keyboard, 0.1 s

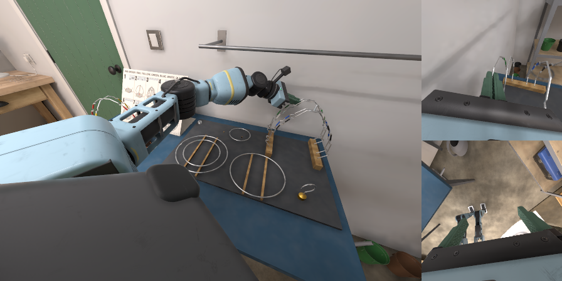R 411 191 -225, -1 100 0, 58 0 -82, 110. L 367 258 566, 94 35 3, -9 33 -94, 2. Base. Head 54 40. Camera 466, 0 64 77, 100 0 0

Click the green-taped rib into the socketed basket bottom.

L> a6 r10 w2 x2
